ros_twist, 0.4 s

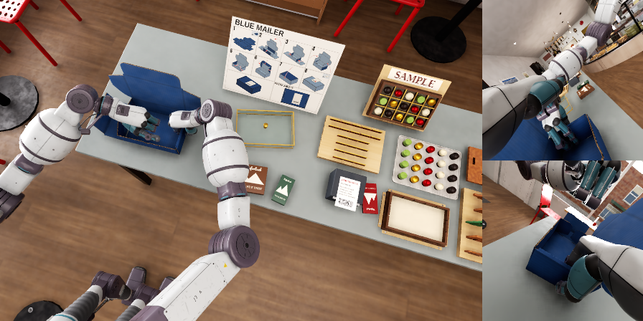R 752 -80 832, -1 15 -99, -5 99 15, 4, tips 20 38 152, 29 62 155, 5 62 155. L 693 -27 951, 14 -48 -87, -5 87 -49, 0, tips 71 -123 96, 33 -58 72, 7 -58 74. Base. Camera 377 -411 1936, 29 6 -96, 29 -96 2

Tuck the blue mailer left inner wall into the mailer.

right_twist: {linear: {x: 0.000, y: 0.000, z: 0.000}, angular: {x: 0.00, y: 0.00, z: 0.00}}
right_gripper: {position: 0.000}
right_thumb: {thumb_x: 0.000, thumb_y: 0.000, thumb_z: 0.000}
right_index: {index_x: 0.000, index_y: 0.000, index_z: 0.000}
right_middle: {middle_x: 0.000, middle_y: 0.000, middle_z: 0.000}
left_twist: {linear: {x: 0.008, y: 0.231, z: 0.020}, angular: {x: -0.02, y: 0.10, z: 0.12}}
left_gripper: {position: 0.000}
left_thumb: {thumb_x: 0.000, thumb_y: 0.000, thumb_z: 0.000}
left_index: {index_x: 0.000, index_y: 0.002, index_z: -0.004}
left_middle: {middle_x: 0.001, middle_y: 0.003, middle_z: -0.005}
cmd_vel: {linear: {x: 0.000, y: 0.000}, angular: {z: 0.000}}
